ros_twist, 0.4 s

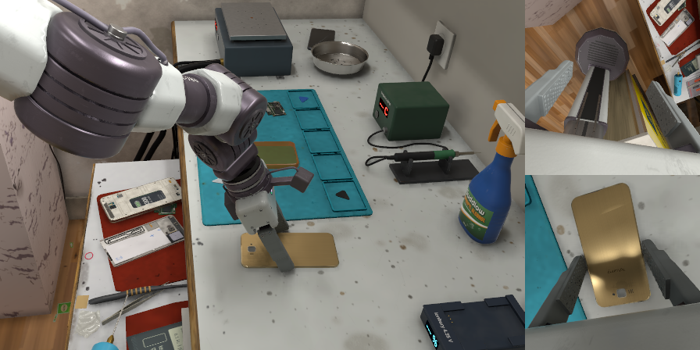R 481 -546 77, 27 -33 -90, -78 -63 0, 78. L 307 -31 447, 0 0 -100, 0 -100 0, 104. Camera -54 -856 676, 66 45 -60, 59 -81 5

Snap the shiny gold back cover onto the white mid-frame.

right_twist: {linear: {x: -0.035, y: 0.086, z: 0.072}, angular: {x: 0.00, y: 0.00, z: 0.17}}
right_gripper: {position: 0.073}
left_twist: {linear: {x: 0.001, y: -0.001, z: 0.000}, angular: {x: 0.00, y: 0.00, z: 0.00}}
left_gripper: {position: 0.104}
